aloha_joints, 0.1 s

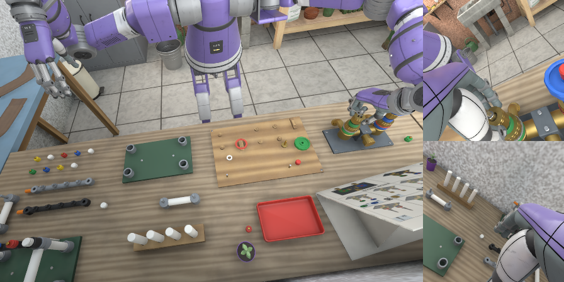R joints 4 70 78 124 91 -111 15, 295 -437 317, 0 0 -100, 100 0 0, 96, tips 15 -12 123, 21 106 124, 4 106 125, -13 107 122. L joints 131 48 -127 64 123 -108 -161, 458 388 127, 0 0 -100, 99 16 0, 24, tips 15 -27 124, 24 -66 125, 6 -68 126, -10 -41 62. Torso joints 442. Base. Camera 792 -78 663, -53 -1 -85, 14 99 -9
[2.289, 0.833, -2.225, 1.114, 2.152, -1.891, -2.817, 0.25, 0.015, -0.027, 0.124, 0.024, -0.066, 0.125, 0.006, -0.068, 0.126, -0.010, -0.041, 0.062, 0.064, 1.217, 1.353, 2.164, 1.592, -1.929, 0.267, 1.00, 0.015, -0.012, 0.123, 0.021, 0.106, 0.124, 0.004, 0.106, 0.125, -0.013, 0.107, 0.122, 0.442, 0.000, 0.000, 0.000]

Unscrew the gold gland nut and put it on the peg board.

[2.273, 0.864, -2.198, 1.073, 2.228, -1.866, -2.656, 0.10, 0.016, -0.041, 0.120, 0.023, -0.057, 0.123, 0.006, -0.059, 0.123, -0.010, -0.041, 0.060, 0.064, 1.217, 1.352, 2.165, 1.592, -1.929, 0.268, 1.00, 0.015, -0.012, 0.123, 0.021, 0.106, 0.124, 0.004, 0.106, 0.125, -0.013, 0.107, 0.122, 0.442, 0.000, 0.000, 0.000]
